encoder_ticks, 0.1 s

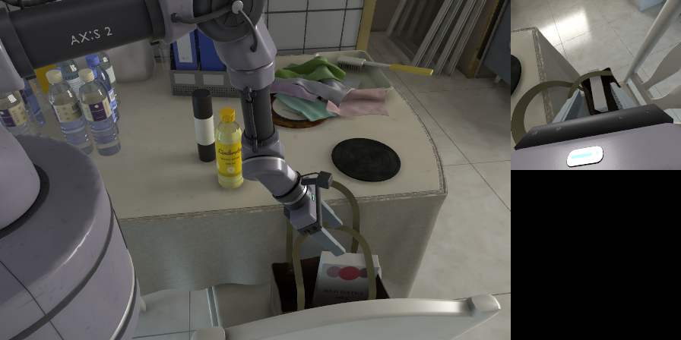R joints 21 78 95 -149 39 -17, 509 -289 778, 34 -52 -78, -84 -55 0, 65. Torso joints 255. Camera -29 -483 1450, 59 46 -66, 61 -79 0
2292,2938,3126,356,2486,1855,65,255

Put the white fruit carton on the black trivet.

2298,2982,3075,358,2479,1849,65,255
